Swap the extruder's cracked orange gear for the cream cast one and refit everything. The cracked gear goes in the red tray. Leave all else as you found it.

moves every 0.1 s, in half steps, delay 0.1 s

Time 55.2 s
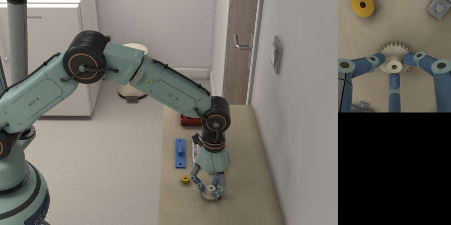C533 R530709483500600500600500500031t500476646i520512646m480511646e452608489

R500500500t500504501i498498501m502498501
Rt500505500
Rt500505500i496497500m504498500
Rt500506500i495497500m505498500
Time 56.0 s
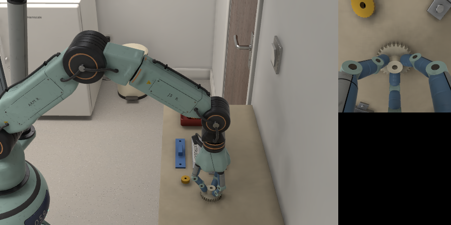C533 R530709483500600500600500500021t500482647i516509647m484510648e452608489

Rt500513493i483490490m517490490
Ri484491491
Rm515491491
hold
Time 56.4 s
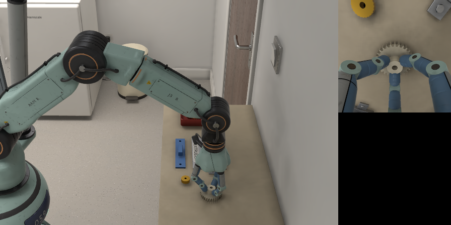C533 R530709483500600500600500500018t500483646i515508646m485509646e452608489

hold
R500486500
R500470502500500498500
R499450508498500484500
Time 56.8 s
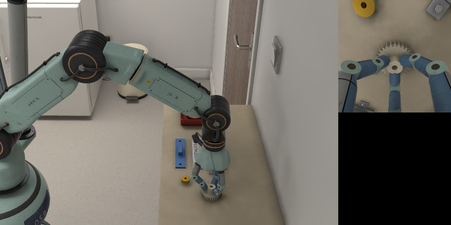C533 R530707483500600500600500500018t500483646i515508646m485509646e452608489

R498434518498502466500
R496422536500504454500
R497418554500504450500
R501426577505502462500
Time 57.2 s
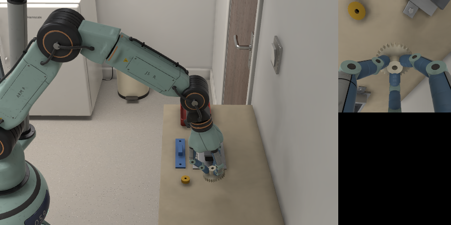C533 R530692489527596499596473498018t500483646i515508646m485509646e438595491

R505436593509502475500
R506456597510502487500
R506474599510502497500
R508496598509502507500
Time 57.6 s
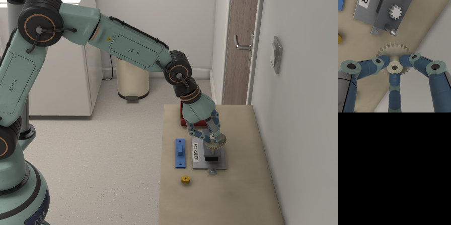C533 R531680509543590503590457495018t500483646i515508646m485509646e427587495

R508512596508502519500
R510526582502502534500
R510536566496502546500
R507538545492502545500
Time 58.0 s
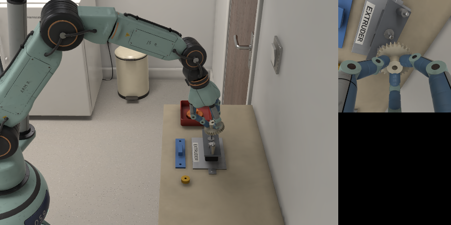C533 R533684528525597505597475492018t500483646i515508646m486509646e436593502

R503534527493502541500
R501520510495500524500
R500508502
R498500500500500500500
